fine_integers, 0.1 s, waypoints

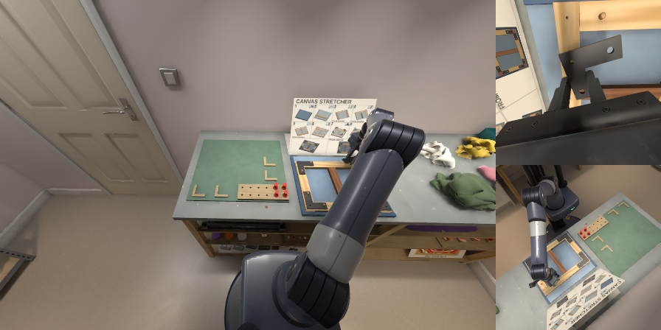R 579 -338 92, 0 1 -100, -96 -27 0, 29. Base. Camera 19 154 682, 65 2 -76, 2 -100 0
57916,-33777,9231,-24957,18968,77,2898,0,0,0

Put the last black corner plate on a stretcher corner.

59438,-38970,7386,-22472,21864,-89,37,11,11,4
